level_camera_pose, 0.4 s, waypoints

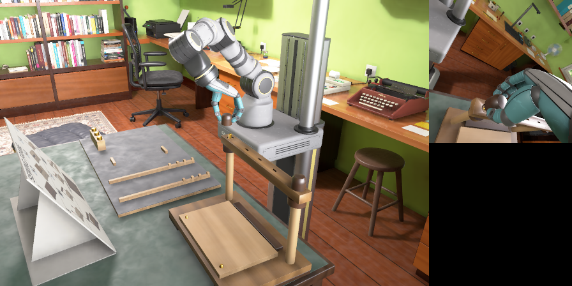R 32 336 896, -1 100 1, 100 1 2, 21, tips 13 23 104, 19 56 105, 5 58 105. Base. Camera 620, 0 42 91, 100 0 0
R508584474499600501600501502021t500500500i500500500m500500500 B500500500

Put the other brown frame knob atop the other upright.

R511590472499600500600501508007t501513497i499494498m500493498
